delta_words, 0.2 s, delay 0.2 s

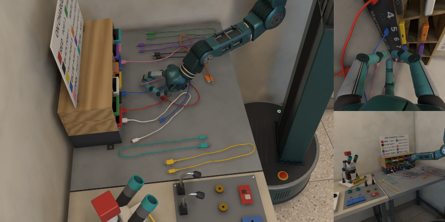R -131 983 921, -89 38 24, -11 -70 71, 11, tips 0 -14 152, 11 7 152, -12 7 152. Base. Camera 1058, -5 78 62, 100 6 0

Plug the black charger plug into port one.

R right 18 down 6 away 95 cw 3 tipright 21 open 2t500499501i501500501m499500501 B500500500
